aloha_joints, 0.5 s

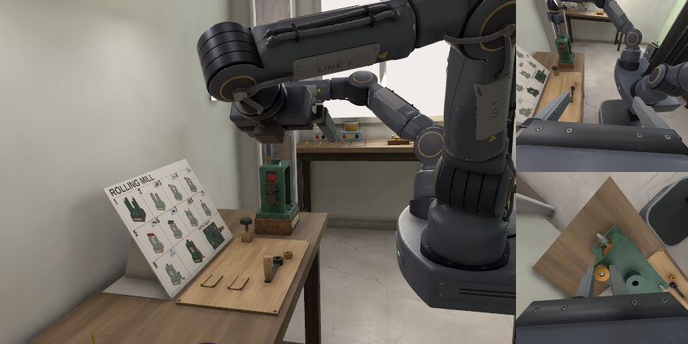R joints 31 47 45 54 129 -90 134, 586 -374 233, -1 0 -100, -77 64 1, 24. L joints 66 21 42 74 21 115 65, 358 349 389, -15 -87 -47, -99 16 2, 110. Torso joints 503. Base. Camera 232 996 459, 28 -94 -19, -96 -27 -5
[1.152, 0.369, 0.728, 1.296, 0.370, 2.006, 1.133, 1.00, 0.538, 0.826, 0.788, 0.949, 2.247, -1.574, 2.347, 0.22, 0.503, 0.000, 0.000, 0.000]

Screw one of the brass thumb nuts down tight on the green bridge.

[1.152, 0.369, 0.728, 1.296, 0.370, 2.006, 1.133, 1.00, 0.538, 0.825, 0.787, 0.950, 2.247, -1.573, 2.352, 0.36, 0.503, 0.000, 0.000, 0.000]
